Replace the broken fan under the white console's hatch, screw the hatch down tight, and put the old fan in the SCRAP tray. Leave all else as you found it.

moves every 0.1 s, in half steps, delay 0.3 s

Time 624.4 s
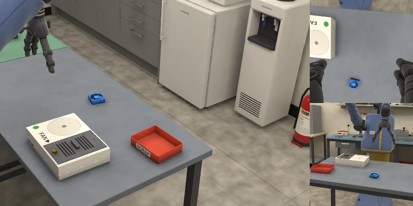C531 R395691650499600500438499578152t500408677i515590678m485590678e425583545

R496498500
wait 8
R497498499t500501500i500499500m500499500
R500498496499502498500t500509500i500491500m500491500e497496499
R501500490499504498500t500512500i500488500m500488500e491486493
R502504483499508498500t500511499i500489499m500489499e491482484
R504506472500512500500t500508499i500490499m500490499e505490476
R508506463500516500500t500506500i500489500m500489500
R511510456500518500500t500506500i500488500m500488500
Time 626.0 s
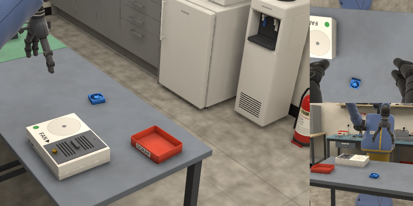C531 R395691649500600500439500579142t500417677i515581679m485581679e424582544

R513512455500520500500t500506500i500488500m500488500
R512510453500520500500t500507500i500488500m500488500
R510510454500520500500t500508500i500488500m500488500
R510512454500520500500t500509500i500488500m500488500e525510464
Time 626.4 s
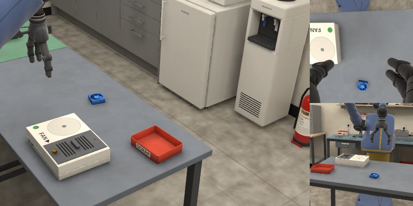C531 R398693642500600500448500585119t500426677i515568678m485568678e427581538

R510512454499520498500t500509500i500488497m500488497
R510510454499520498500t500509500i500488492m500488492
R512510453498520501500t500509500i500487486m500487486
R512510453498520501500t500510500i500488486m500488486
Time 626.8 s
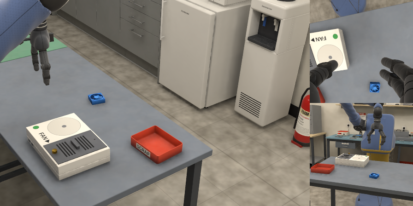C531 R401696632500600501462499592095t500436677i515553678m485553678e433583529

R512512453500520500500t500510497i500489490m500489490
R512512453500520500500t500512490i500497495m500497495e522512459
R512510453498520501500t500512485i500498498m500498498
R510510454498520501500t500512486i500498500m500498500
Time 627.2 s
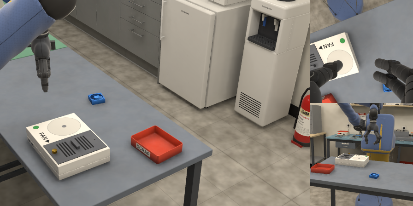C531 R404699622500600500476500597066t500447677i515536665m485536665e439586520

R510512454499520498500t500510491
R511512452499520498500t500505500i500499500m500499500
R512510453500520500500i500494498m500494498e518512455
R512510453500520500500t500498499i500499500m500499500
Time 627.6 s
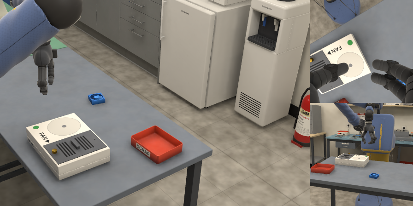C531 R407701613500600500489500599047t500461665i515531660m485531660e443588511

R512508453500520500500t500500497
R510510454500520500500t500502497
R510510454497520499500t500503499
R512512453497520499500
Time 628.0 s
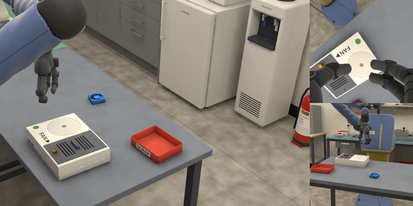C531 R411704603500600500505500600037t500468662i515527659m485527659e447590501

R512510453500520500500e513514451
R512510453500520500500e512514449
R511510452500520500500e510516450
R512512453500520500500
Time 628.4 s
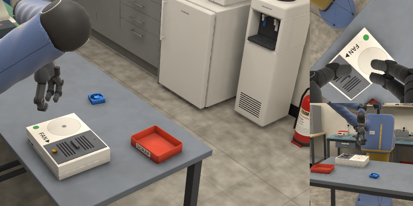C531 R414708591500600500522500598036t500470658i515528660m485528660e451594492

R512512453499520498500
R512514453497520499500
R512518453498520501500
R511520452500520500500
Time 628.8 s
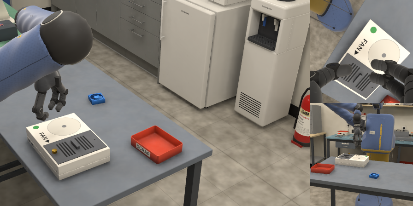C531 R417710581500600501536499593036t500470658i515528660m485528660e453597481

R513524451499520498500e509526448
R512524453499518498500e507524452
R508524463500514500500e507524457
R507522468500512500500
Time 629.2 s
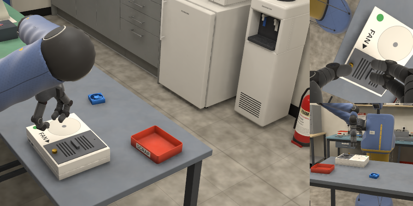C531 R420714572500600500548500587036t500470658i515528660m485528660e455602471

R505518474499510498500
R504514479499508498500
R501510486
R499506491500502500500
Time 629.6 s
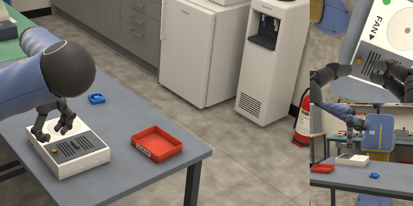C531 R424720562500600500560500580036t500470658i515528660m485528660e456606462

R498500497500502500500
hold
hold
hold
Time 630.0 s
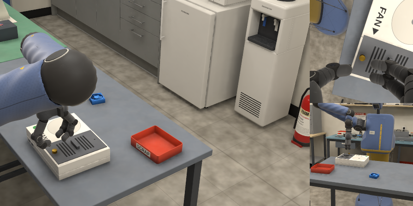C531 R425723558500600500563500578036t500470658i515528660m485528660e457609459

hold
hold
R496496500
R494496501
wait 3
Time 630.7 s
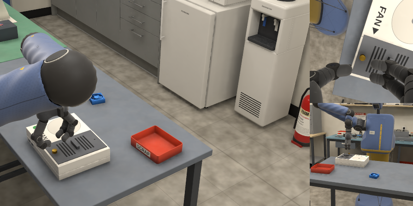C531 R425723558500600500563500577036t500470658i515528660m485528660e457609459

R496502500500502500500t500505500i500495500m500495500
R495508503
R493516504498504501500i500495500m500495500
R492524507500506500500t500503500i500495500m500495500
R491530508500508500500
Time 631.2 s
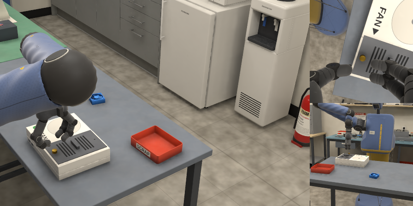C531 R424723558500600500564500577034t500471658i515527660m485527660e457609459

R490532506500508500500t500503500e509516516
R491528505t500499500m500499500
R495522503t500502499i500497499m500497499
R496514500t500502500i500499500m500499500
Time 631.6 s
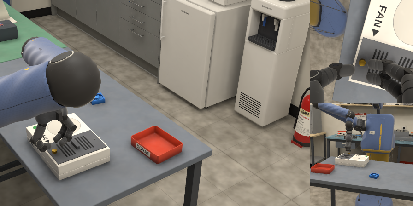C531 R423729559500600500567501574023t500476658i515521660m485521660e459612463

R497508499t500503499i500498499m500498499
R497504499t500501501i500501501m500501501
R498504501
R497504502
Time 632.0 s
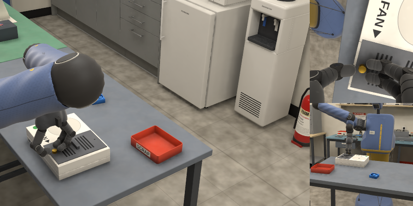C531 R423734560499600500568501573019t500478658i515519660m485519660e461614465

R496504500i500501500m500501500
R497500499
hold
hold
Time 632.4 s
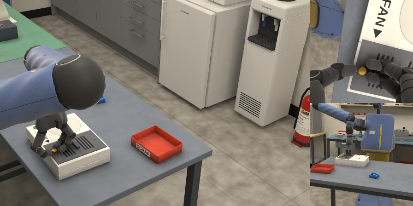C531 R423736560499600500568501573018t500479659i515519660m485519660e461615466

R497496499t500505500i500495500m500495500
hold
R498494501t500505500i500495500m500495500
Rt500504500i500495500m500495500
R498496501499498498500t500499499i500495500m500495500
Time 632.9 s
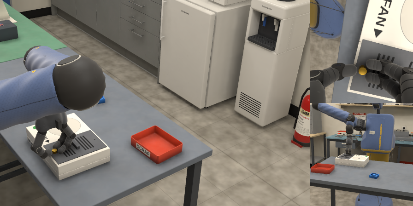C531 R423736560499600500568500573014t500481659i515518660m485518660e461615465

R498498501499496498500i500495500m500495500
R497498502500494500500t500501499i500500499m500499500
R496498500500490500500t500507497i500497498m500497498
R496498498500480500500t500512494i500494496m500494496
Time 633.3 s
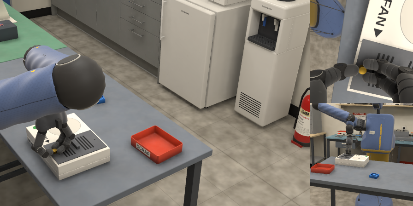C531 R423736560500600499568500574007t500483659i515512660m485513661e461615466

R497498499500466500500m500493495e499500494
R498496501500440500500t500510495i500493497m500492496
R498496501500418500500t500511494i500493497m500491496e499500494
R498496501500408500500t500512493i500492496m500490495
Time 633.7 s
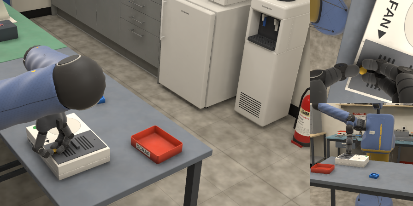C531 R423736560500600500559500581003t500485658i515510659m485512660e461615466

R499496503500404500500t500513492i500491495m500489494e498500497
R498498504498404501500
R498496504500406500500e498498497
R498496504500406500500
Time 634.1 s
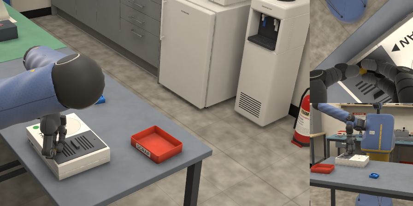C531 R423736559500600500502500600002t500485658i515508658m485511660e461614465

R495496503500406500500e498498497
R495496503500404500500
R495496503500404500500e499500498
R495496503500404500500
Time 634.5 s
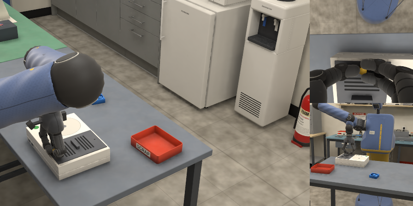C531 R424736559500600500437500578001t500485658i515507658m485511659e460613465

R493496504499406498500e498498501
R493498504499406498500e498496501
R492498502500406500500e497498499
R492496502498406501500e501500497
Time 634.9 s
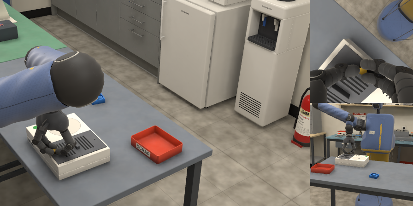C531 R424736560500600501402500519001t500485658i515507658m485511659e460612465

R492498502500404500500
R491498501500406500500e499500498
R491496501500406500500e497496499
R491498501500406500500e499498498
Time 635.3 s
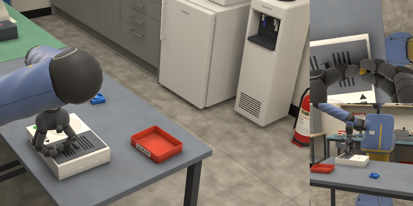C531 R424736560500600500413500451001t500485658i515507658m485510659e459611466

R490498499500402500500e500500496
R492496498500400500500e499500498
R492498498500402500500
R492498498500402500500e499500498
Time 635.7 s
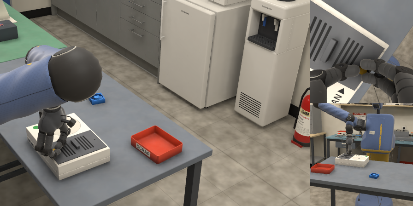C531 R424736561499600501466500406001t500485658i515507658m485510659e459610466

R494498497500402500500
R494498497499402498500e499498498
R494498497500402500500
R495498496500400500500e499498494
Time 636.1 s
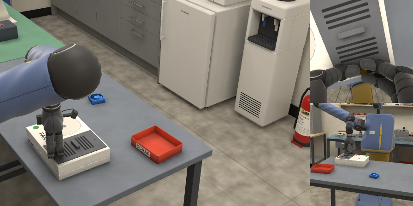C531 R423736561499600500538501407001t500485658i515507658m485511660e459609467

R495498496500400500500
R495498496500400500500e498498497
R498498497500400500500
R498498497500402500500e498498492
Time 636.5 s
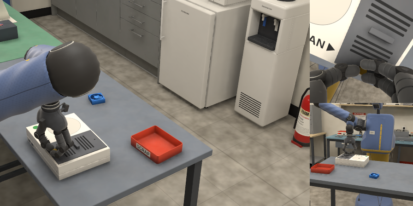C531 R423736561500600500590500456001t500485658i515507658m485511660e458608467

R498498497498420501500
R499498498498458501500
hold
hold
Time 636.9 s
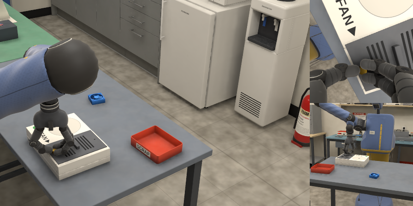C531 R423736560500600500596500526001t500486658i515507658m485511660e457606467

R498496501500504500500
R498496501500508500500t500509494i500498498m500494496
R498496501502516499500t500501498i500506501m500502499
R498496501502532499500t500494501i500512502m500508500
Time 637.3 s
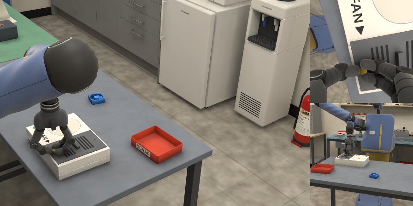C531 R423736560500600499593500537001t500486658i515507658m485511660e457606468

R498496501500558500500t500493501i500512502m500508500e502506492
R498496501500582500500t500493501i500511502m500508500
R497496502500594500500t500497500i500504501m500503501e503508494
R497498502500596500500
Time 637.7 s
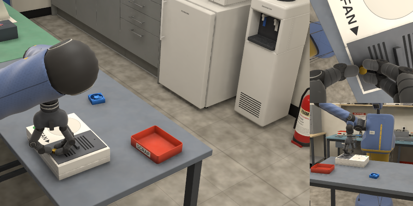C531 R423735560500600500598500520010t500482658i515514659m485515659e457607467

R498498501500594500500t500501500i500499500e504510495
R498498501500594500500
R498498501501594497500e503508494
R496498500499596498500
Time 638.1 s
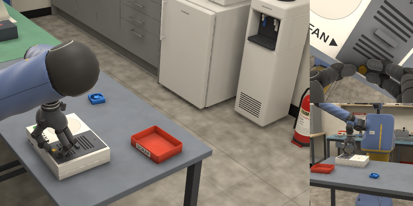C531 R423735560499600500588501453020t500478658i515521660m485520660e458607467

R496496500500594500500e502508492
R498496501500594500500
R500498500501594497500
R498498501499594498500e504508495
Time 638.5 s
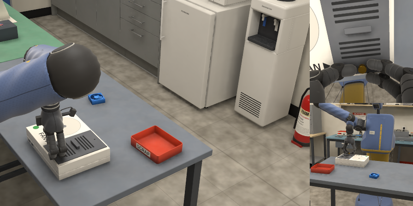C531 R423735561499600500536500407019t500479659i515520660m485520660e458609467

R497498499500596500500
R497496499500594500500e502508492
R497498499502594499500
R498498501501592497500e505508493
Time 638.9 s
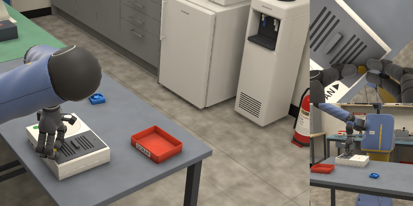C531 R423735561500600500466500406019t500479659i515520660m485520660e459610466

R497498499500594500500
R497496499500594500500e501506495
R497498499500596500500
R497498499499596498500e502506496
